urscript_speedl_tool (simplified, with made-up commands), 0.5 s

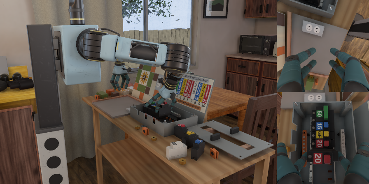R 119 411 1215, -23 89 38, 86 1 51, 112, tips 19 -92 115, 19 92 115, -19 44 132, -19 -45 132. L -112 351 1410, 0 100 0, -70 0 -72, 35, tips 19 25 131, 19 -26 131, -19 -25 131, -19 25 131. Base. Camera 497, 0 26 96, 100 2 0

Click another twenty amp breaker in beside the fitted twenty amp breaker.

right: speedl(in_tool([-0.002, -0.001, 0.002, 0.00, 0.00, -0.01]), a=5)
right: rq_move(0)
right: set_thumb([0.000, 0.000, 0.000])
right: set_index([0.000, 0.000, 0.000])
right: set_middle([0.000, 0.000, 0.000])
right: set_ring([0.000, 0.000, 0.000])
left: speedl(in_tool([0.001, 0.001, 0.000, 0.00, 0.00, 0.00]), a=5)
left: rq_move(175)
left: set_thumb([0.000, 0.000, 0.000])
left: set_index([0.000, 0.000, 0.000])
left: set_middle([0.000, 0.000, 0.000])
left: set_ring([0.000, 0.000, 0.000])
set_base([0.000, 0.000, 0.000])
